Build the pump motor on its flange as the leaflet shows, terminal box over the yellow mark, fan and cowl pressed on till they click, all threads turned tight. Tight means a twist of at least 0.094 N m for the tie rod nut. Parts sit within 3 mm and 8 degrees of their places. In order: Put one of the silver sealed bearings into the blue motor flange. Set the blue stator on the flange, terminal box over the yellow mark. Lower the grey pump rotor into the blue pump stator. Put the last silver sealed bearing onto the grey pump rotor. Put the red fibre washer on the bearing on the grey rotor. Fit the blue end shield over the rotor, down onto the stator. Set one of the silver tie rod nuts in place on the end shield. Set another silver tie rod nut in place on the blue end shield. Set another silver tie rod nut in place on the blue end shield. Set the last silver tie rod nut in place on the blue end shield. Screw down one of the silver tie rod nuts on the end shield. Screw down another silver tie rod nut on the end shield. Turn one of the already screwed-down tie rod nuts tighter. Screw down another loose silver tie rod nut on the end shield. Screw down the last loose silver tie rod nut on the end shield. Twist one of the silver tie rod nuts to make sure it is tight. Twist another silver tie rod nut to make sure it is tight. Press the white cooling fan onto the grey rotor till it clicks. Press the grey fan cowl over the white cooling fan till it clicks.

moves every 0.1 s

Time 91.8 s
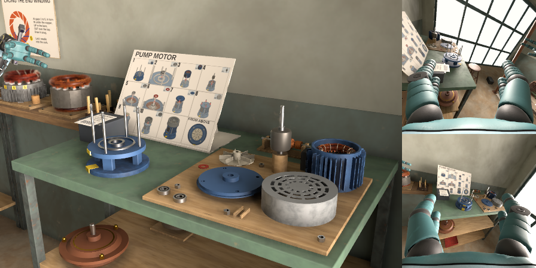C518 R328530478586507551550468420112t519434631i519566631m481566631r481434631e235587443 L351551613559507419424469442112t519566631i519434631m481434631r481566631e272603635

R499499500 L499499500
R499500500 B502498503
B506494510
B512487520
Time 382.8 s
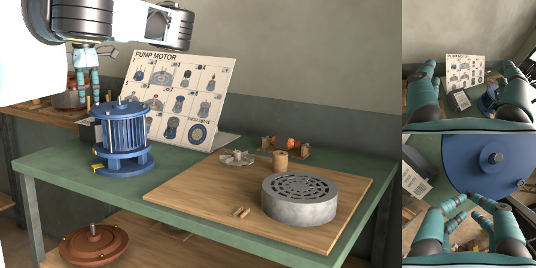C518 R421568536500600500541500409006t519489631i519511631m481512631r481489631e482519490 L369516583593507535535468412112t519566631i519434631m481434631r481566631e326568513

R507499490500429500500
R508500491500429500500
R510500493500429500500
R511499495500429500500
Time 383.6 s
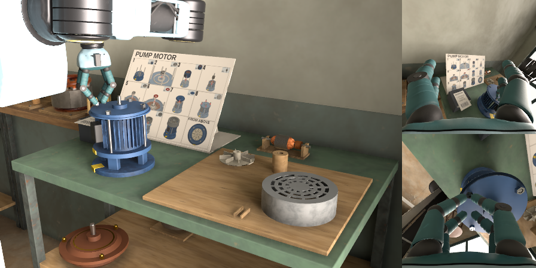C518 R428568534500600500585500553006t519489631i519511631m481512631r481489631e488515487 L369516583593507535535468412112t519566631i519434631m481434631r481566631e326568513

R509499506500429500500
R507499508500429500500
R505500509500429500500
R502501510500430500500
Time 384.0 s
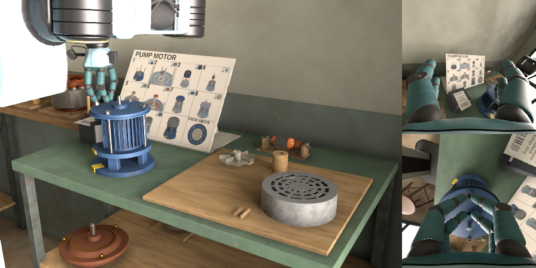C518 R430568537500600500516500599006t519489631i519511631m481512631r481489631e489513487 L369516583593507535535468412112t519566631i519434631m481434631r481566631e326568513

R500502508500439500500
R499503506500451500500
R500502503500469500500
hold
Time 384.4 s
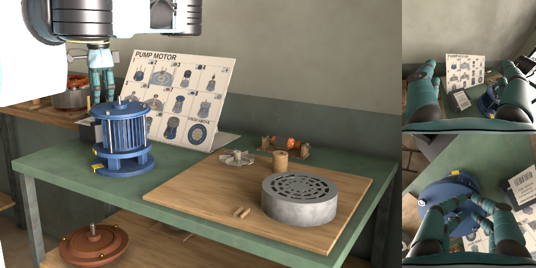C518 R430569539500600500464500593006t519489631i519511631m481512631r481489631e487512488 L369516583593507535535468412112t519566631i519434631m481434631r481566631e326568513

hold
hold
hold
R500501498500503500500t500505500m500495500r500505500
R500501498500507500500
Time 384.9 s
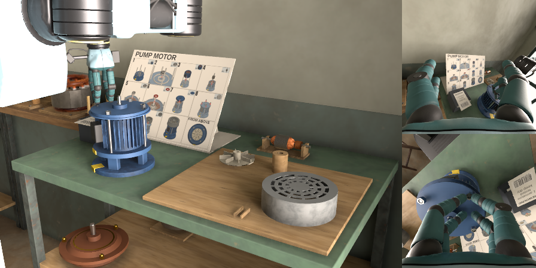C518 R430569540500600500461500592005t519490631i519511631m481511631r481489631e487512488 L369516583593507535535468412112t519566631i519434631m481434631r481566631e326568513

R501502496500517500500t500506500m500495500r500505500
R501502494500528500500t500502499i500498499m500499499r500501499
R501503492500545500500t500506497i500491496m500493496r500507496e503509497
R500504490500560500500t500507497i500488496m500491496r500510496e503509497
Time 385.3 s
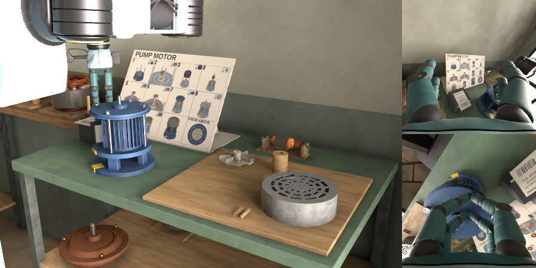C518 R430569538500600500489500599000t518494630i519510630m481507630r481493630e488513488 L369516583593507535535469412112t519566631i519434631m481434631r481566631e326568513

R498504488500569500500t500507497i500489496m500490496r500510496e504509496
R496504488500573499500i500489496m500489495r500511495e503507497
R494504489500574499500t500508496i500488495m500488494r500512494e498509500
R492504491500574500500t500509496i500486494m500487494r500513494e497508501
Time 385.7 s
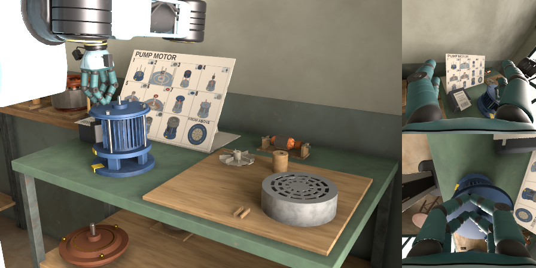C518 R429569535500600501567500574000t518494630i519508630m481506630r481495630e489515487 L369516583593507535535468412112t519566631i519434631m481434631r481566631e326568513

R491504493500574500500i500485494m500486493r500514493e495508502
R490504495499574500500t500510495i500484493m500485492r500515492
R489504497499574500500t500511495i500483492m500484492r500516492
R489504499499574500500t500512494i500482491m500482491r500517491
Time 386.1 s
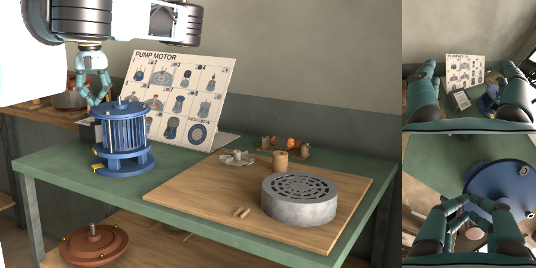C518 R425569534500600501600500495000t519494630i519508630m481506630r481495630e487517488 L369516583593507535535468412112t519566631i519434631m481434631r481566631e326568513

R490504502499573500500t500513494i500481491m500481490r500518490
R490504504499573501500t500514493i500480490m500480489r500520489
R492504506500574501500i500479489m500480488r500520488
R494504507500574501500
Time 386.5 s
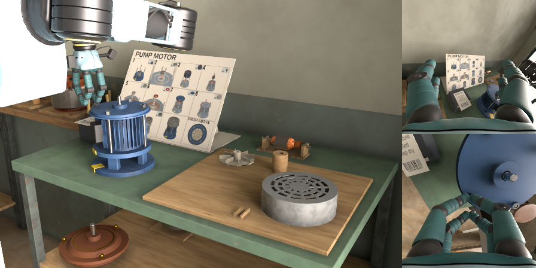C518 R422569535500600501560500420000t519494630i519508630m481505630r481495630e483519489 L369516583593507535535469412112t519566631i519434631m481434631r481566631e326568513

R496504508500574501500e489512503
R498504509499574501500e490512502
R501504509500574501500e491513501
R503504508500574501500
